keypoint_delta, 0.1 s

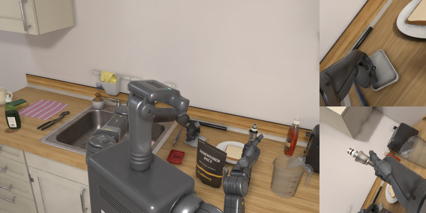R 350 622 970, -19 -26 95, 98 -6 18, 0, tips 64 96 78, 23 43 57, 5 43 52, -12 41 46, -28 38 49. L 205 865 1333, 1 100 2, -71 2 -71, 3, tips 17 -34 107, 18 -60 108, 6 -44 74, -10 -40 66, -22 -39 59. Base. Camera 865, 1 45 90, 100 -2 0

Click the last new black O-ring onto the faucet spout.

R500499500500502500500502500t500499501i500502499m500503501r500502499l500501499 L500501500496499497503499503t500501499i500501500m500500500r500500500l500500500 B500500500
